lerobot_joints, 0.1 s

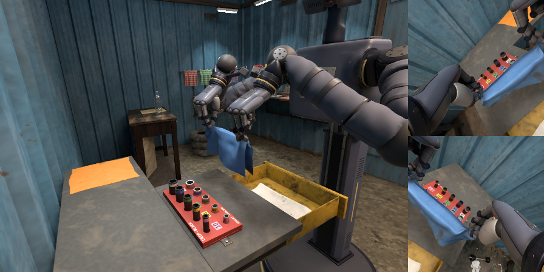R joints 59 30 -46 118 42 -103 48, 524 -104 1025, 1 0 -100, 98 18 1, 0, tips 17 33 123, 23 48 124, 7 44 124, -10 43 56, -22 41 51. L joints 61 27 -49 117 42 -103 51, 523 81 1025, 0 0 -100, -98 19 -1, 0, tips 18 -38 123, 23 -50 126, 5 -38 120, -10 -43 56, -22 -42 51. Torso joints 682. Base. Camera 864 541 1207, -42 -86 -29, -89 46 -5
{"right_j1.pos": 59.2, "right_j2.pos": 30.1, "right_j3.pos": -45.6, "right_j4.pos": 118.0, "right_j5.pos": 42.5, "right_j6.pos": -103.2, "right_j7.pos": 48.3, "right_grip.pos": 0, "right_thumb_x.pos": 17.0, "right_thumb_y.pos": 33.4, "right_thumb_z.pos": 123.5, "right_index_x.pos": 23.3, "right_index_y.pos": 48.1, "right_index_z.pos": 124.1, "right_middle_x.pos": 7.0, "right_middle_y.pos": 44.5, "right_middle_z.pos": 124.4, "right_ring_x.pos": -10.0, "right_ring_y.pos": 43.4, "right_ring_z.pos": 55.6, "right_little_x.pos": -21.7, "right_little_y.pos": 41.5, "right_little_z.pos": 50.9, "left_j1.pos": 61.4, "left_j2.pos": 27.5, "left_j3.pos": -49.0, "left_j4.pos": 116.7, "left_j5.pos": 42.1, "left_j6.pos": -103.1, "left_j7.pos": 50.8, "left_grip.pos": 0, "left_thumb_x.pos": 17.7, "left_thumb_y.pos": -38.4, "left_thumb_z.pos": 123.4, "left_index_x.pos": 23.2, "left_index_y.pos": -49.9, "left_index_z.pos": 125.5, "left_middle_x.pos": 5.0, "left_middle_y.pos": -38.0, "left_middle_z.pos": 120.5, "left_ring_x.pos": -9.8, "left_ring_y.pos": -43.5, "left_ring_z.pos": 55.5, "left_little_x.pos": -21.7, "left_little_y.pos": -41.6, "left_little_z.pos": 50.8, "t1.pos": 682.5, "forward.pos": 0.0, "left.pos": 0.0, "turn_left.pos": 0.0}

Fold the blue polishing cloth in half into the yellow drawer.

{"right_j1.pos": 59.1, "right_j2.pos": 30.1, "right_j3.pos": -45.7, "right_j4.pos": 117.4, "right_j5.pos": 42.4, "right_j6.pos": -102.7, "right_j7.pos": 48.0, "right_grip.pos": 0, "right_thumb_x.pos": 16.9, "right_thumb_y.pos": 50.4, "right_thumb_z.pos": 117.1, "right_index_x.pos": 21.6, "right_index_y.pos": 42.1, "right_index_z.pos": 120.8, "right_middle_x.pos": 4.8, "right_middle_y.pos": 37.3, "right_middle_z.pos": 120.4, "right_ring_x.pos": -10.2, "right_ring_y.pos": 43.7, "right_ring_z.pos": 55.3, "right_little_x.pos": -21.3, "right_little_y.pos": 41.5, "right_little_z.pos": 50.9, "left_j1.pos": 61.4, "left_j2.pos": 27.3, "left_j3.pos": -49.1, "left_j4.pos": 116.1, "left_j5.pos": 42.1, "left_j6.pos": -102.8, "left_j7.pos": 50.5, "left_grip.pos": 0, "left_thumb_x.pos": 17.6, "left_thumb_y.pos": -56.0, "left_thumb_z.pos": 116.5, "left_index_x.pos": 19.8, "left_index_y.pos": -37.5, "left_index_z.pos": 120.6, "left_middle_x.pos": 5.0, "left_middle_y.pos": -37.0, "left_middle_z.pos": 119.4, "left_ring_x.pos": -10.1, "left_ring_y.pos": -43.1, "left_ring_z.pos": 55.6, "left_little_x.pos": -21.0, "left_little_y.pos": -40.8, "left_little_z.pos": 51.3, "t1.pos": 682.5, "forward.pos": -47.4, "left.pos": -0.7, "turn_left.pos": 1.7}
